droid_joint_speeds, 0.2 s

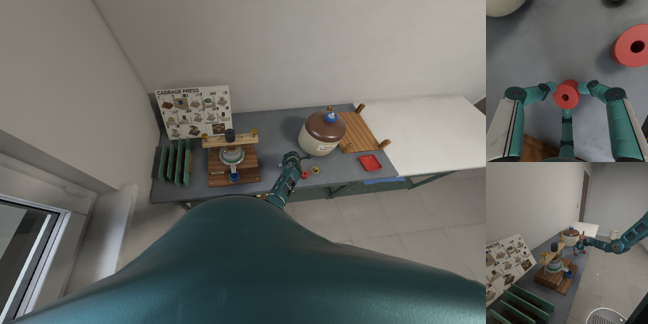R joints 40 20 58 36 -24 138, 519 -319 28, 31 -14 -94, -85 39 -34, 37, tips 0 -28 152, 23 13 151, -22 13 152. Torso joints 780. Base. Camera 96 -8 858, 49 -6 -87, -11 -99 0

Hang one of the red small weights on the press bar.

[0.00, -0.09, 0.42, -0.38, -0.27, 0.42, 0.85, 0.000, 0.000, 0.000, 0.000, 0.000, 0.000, 0.000, 0.000, 0.000, 0.000, 0.000, 0.000, 0.00]
